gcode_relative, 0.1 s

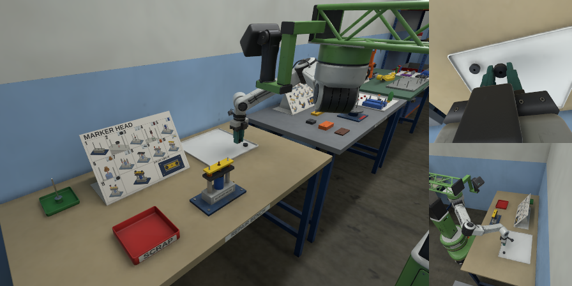R 851 -70 875, -1 0 -100, -8 100 0, 27. Base. Camera -75 765 1484, 72 -52 -45, -59 -81 0

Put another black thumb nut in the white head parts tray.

G91 G1 X3.4 Y-4.0 Z-16.9 A-0.4 B0.0 C-1.7 S0.0
